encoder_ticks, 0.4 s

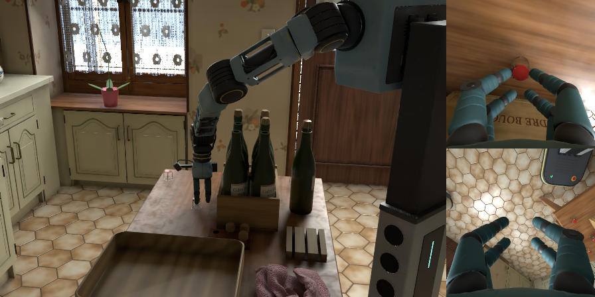R joints 109 110 -105 127 86 -95 -79, 308 -440 393, 0 0 -100, -10 99 0, 33, tips 19 -25 131, 19 25 131, -19 25 131, -19 -25 131. L joints 53 37 -100 56 -99 47 -7, 468 306 40, 0 0 -100, 84 -55 0, 25, tips 18 20 131, 19 -21 131, -19 -14 129, -19 14 129. Torso joints 868. Base. Camera -685 1125 724, 74 -58 -34, -61 -79 1
3286,3301,848,3490,3029,963,1154,33,19,-25,131,19,25,131,-19,25,131,-19,-25,131,2654,2467,906,2686,919,2584,1964,25,18,20,131,19,-21,131,-19,-14,129,-19,14,129,868,0,0,2048

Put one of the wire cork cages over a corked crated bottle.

3285,3301,848,3491,3029,963,1154,33,19,-25,131,19,25,131,-19,25,131,-19,-25,131,2776,2599,872,2924,892,2668,2062,10,18,16,130,19,-14,129,-19,-14,129,-19,13,129,868,0,0,2048
